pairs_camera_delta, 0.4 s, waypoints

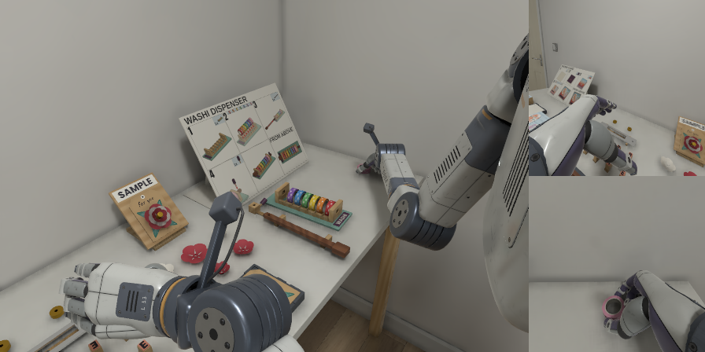R 342 -30 1202, -41 38 83, 78 -34 53, 26, tips 15 17 124, 15 73 126, 7 44 70, -10 40 62, -21 39 57. L -180 134 469, -32 18 93, 94 15 29, 96, tips 15 12 123, 21 -106 124, 4 -106 125, -13 -107 122, -28 -104 102. Base. Camera 597, -3 -87 -50

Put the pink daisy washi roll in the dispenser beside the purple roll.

R: position x=-12 y=-44 z=-33 rotation rx=+0.6 ry=-7.3 rz=-12.6 grip=-15 thumb thumb_x=+0 thumb_y=+5 thumb_z=-1 index index_x=+0 index_y=-5 index_z=-1 middle middle_x=+0 middle_y=+0 middle_z=-2 ring ring_x=+0 ring_y=+1 ring_z=-2 little little_x=+0 little_y=+1 little_z=-2 | L: position x=+0 y=+0 z=+0
